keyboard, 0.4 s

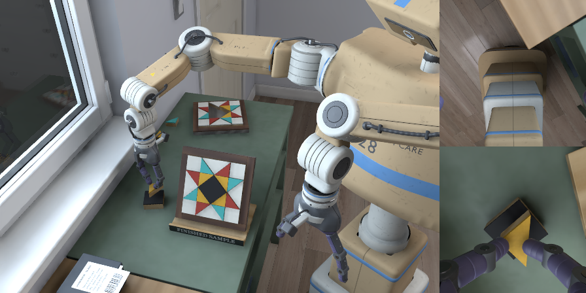R -228 832 934, 0 100 0, 76 0 -65, 12, tips 0 -12 146, 0 17 146. L 158 657 523, 0 100 0, -69 0 73, 126, tips 0 75 146, 0 -74 147. Base. Camera 1730, -2 60 80, 100 3 0

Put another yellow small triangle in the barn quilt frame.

R> d41 w99 q21 x12
